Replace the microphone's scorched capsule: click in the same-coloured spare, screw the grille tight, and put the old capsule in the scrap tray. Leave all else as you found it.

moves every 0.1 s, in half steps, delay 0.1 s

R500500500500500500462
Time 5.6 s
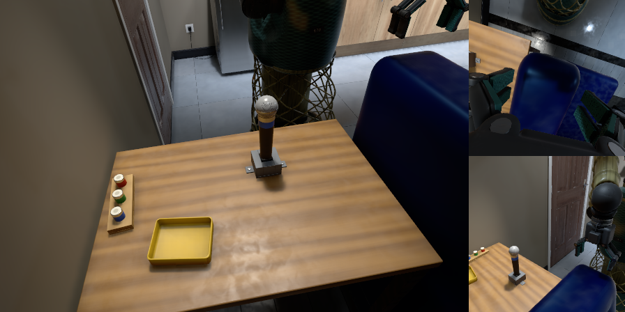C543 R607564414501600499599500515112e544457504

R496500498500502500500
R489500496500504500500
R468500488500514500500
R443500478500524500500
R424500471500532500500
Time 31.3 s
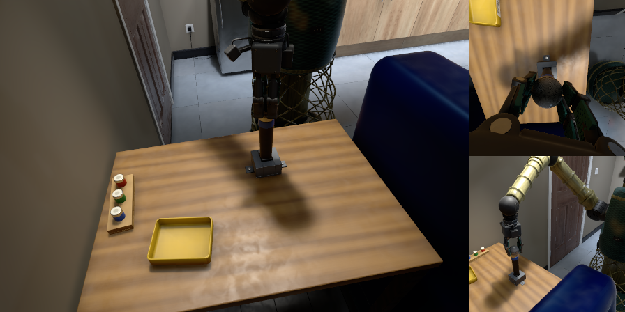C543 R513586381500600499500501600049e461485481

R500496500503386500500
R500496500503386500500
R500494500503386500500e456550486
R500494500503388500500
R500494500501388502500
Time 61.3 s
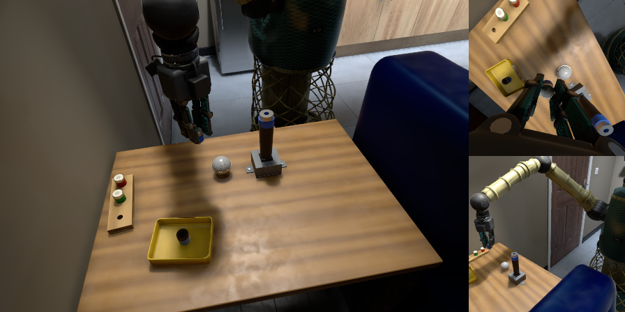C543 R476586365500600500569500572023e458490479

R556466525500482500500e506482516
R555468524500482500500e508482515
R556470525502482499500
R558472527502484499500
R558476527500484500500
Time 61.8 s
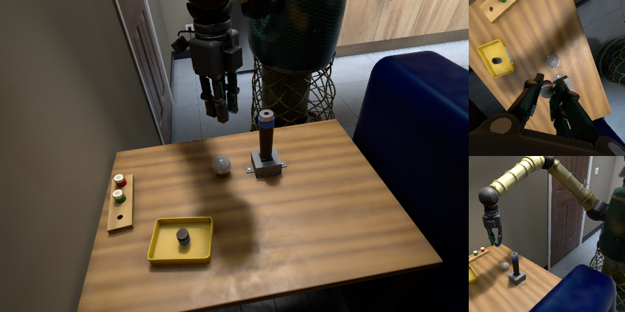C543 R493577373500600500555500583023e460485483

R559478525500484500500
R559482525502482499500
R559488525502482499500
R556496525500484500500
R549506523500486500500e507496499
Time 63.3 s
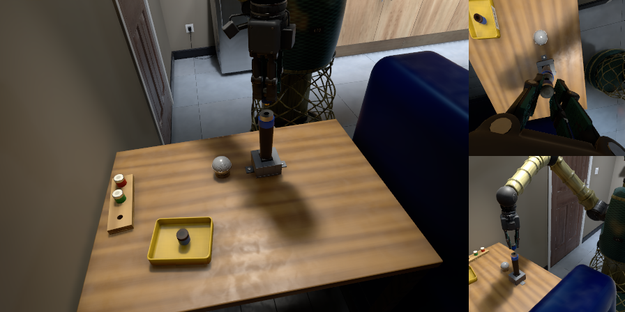C543 R513577381500600500537499593023e465481484

R498512501
R500512503
R501510502
R501510502
R500510500
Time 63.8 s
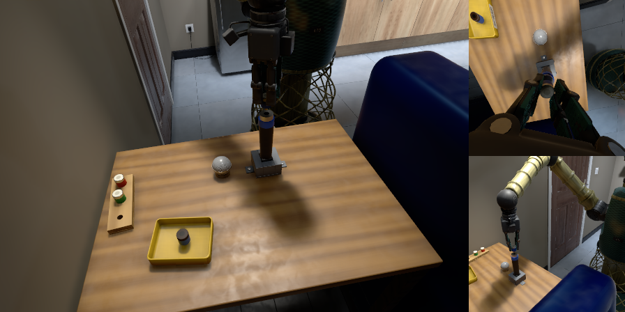C543 R513580381500600501537499593023e465482483

R500510500
R501510502
R501512502
R501512502
R500510500
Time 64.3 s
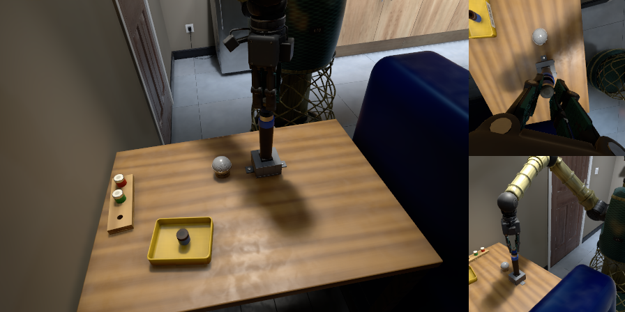C543 R513583381500600500537500593023e465482483

R500510500
R501510502
R501510502
R500514500
R500520500500500500500
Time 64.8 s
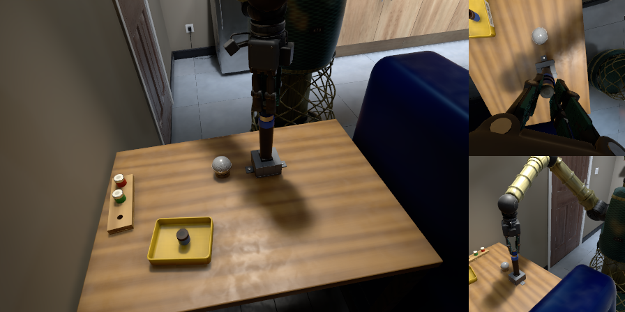C543 R513584381500600500537500593023e465483482

R500524500
R500530500
R500502497500500500500
hold
R500500500
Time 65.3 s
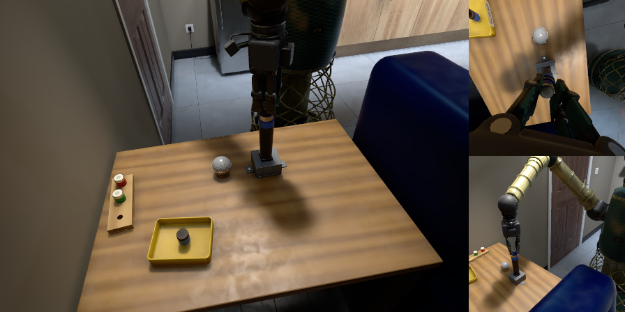C543 R513585381500600500537500593023e465483482

hold
hold
hold
R501498502
R501496502
hold
hold
R501498502
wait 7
R501498502500500500518
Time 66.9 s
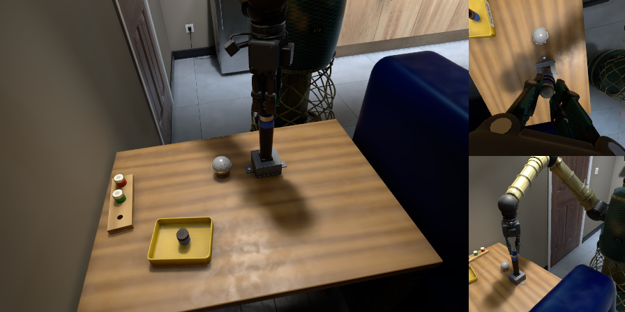C543 R513585381500600500537500593024e465482482

hold
hold
hold
R500498500
R500490500500496500500
R500478500500490500500
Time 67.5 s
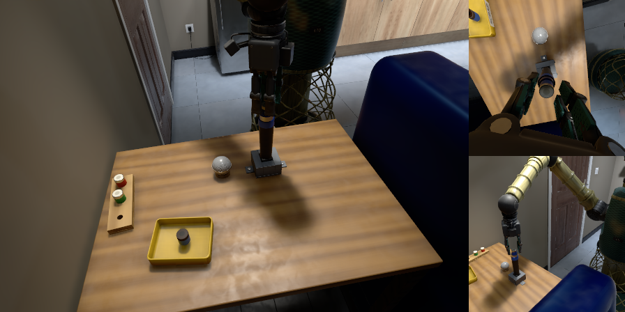C543 R513584381500600500537500593041e465482483

R500458500500480500500
R494444500500472500529
R482446497500472500500
R469464495500472500500
R461498495500472500500
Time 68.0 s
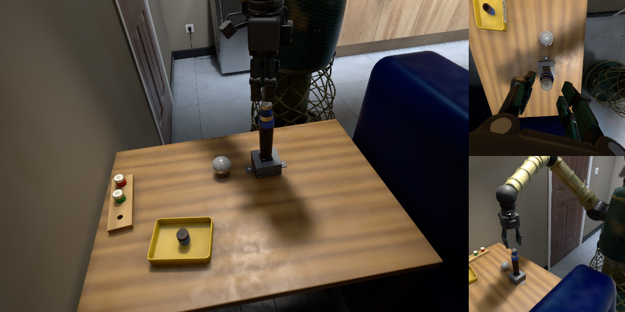C543 R510573381500600500517500599070e460482486

R457530493500472500500
R457550493501468502500e458540489
R459556493500466500500
R464560495500466500500
R465562496500466500500
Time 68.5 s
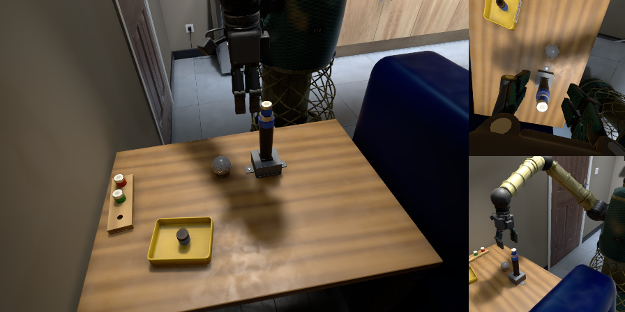C543 R498583379500600500487500599070e450492484

R466564495500464500500
R464566495500464500500
R464566495500464500500
R466566495500464500500
R469562495498466501500e468546491
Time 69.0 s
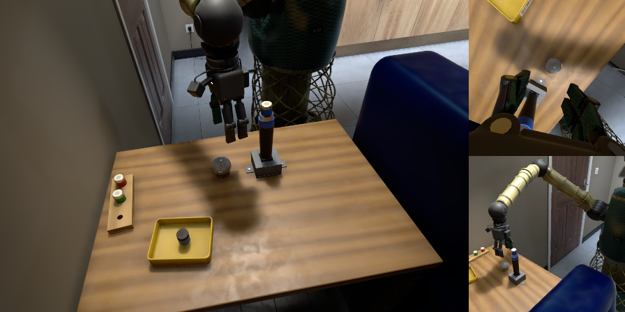C543 R488602377500600501452500588070e442503480

R470556497498470501500e471542494
R480540499499480498500e483526496
R493520498499488498500e495512497
R501506502e499504498
Re499502498
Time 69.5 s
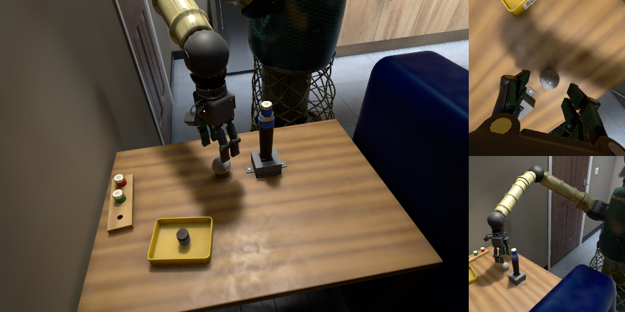C543 R483612377500600500438500578070e438510479

hold
hold
R500506503
R498516504
R497536505
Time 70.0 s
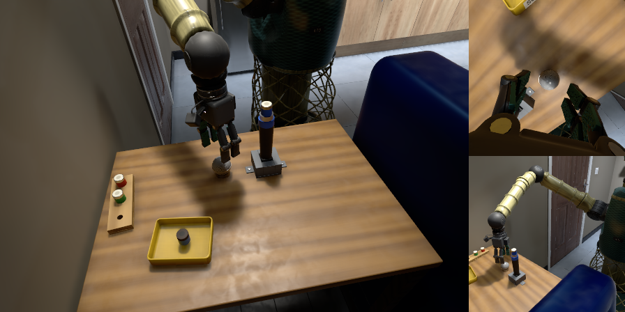C543 R483613377500600500438500578070e437510479

R497554505
R498562504
R500558503
R501540502
R501522502e499512493
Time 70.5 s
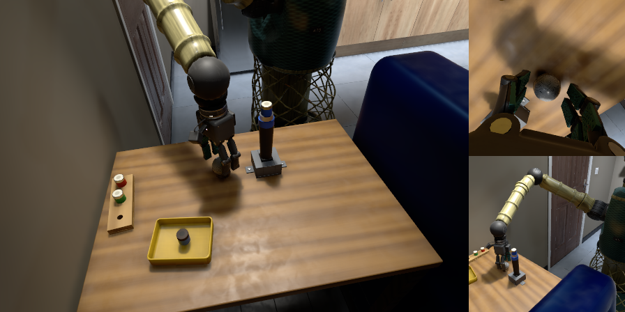C543 R482627378500600500438500578070e438515475

R501508502e497508497
Re497504500
hold
R501498502500500500472
hold
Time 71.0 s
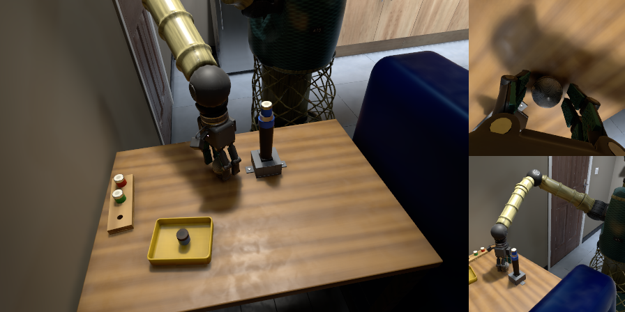C543 R482629378500600500438500578069e438516475

R500500500
hold
hold
hold
R503494500500500500490
R503482500500502500500
